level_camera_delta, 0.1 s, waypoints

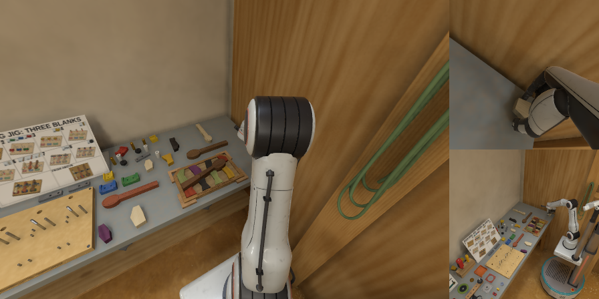R 214 659 668, 4 100 2, 85 -4 52, 30, tips 22 30 177, 22 102 178, 9 62 105, -14 57 94, -31 55 84. Base. Camera 672, 0 66 75, 100 0 0

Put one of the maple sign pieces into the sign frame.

R496501498498500504500t500500500i500500500m500500500r500500499l500500500 B500500500
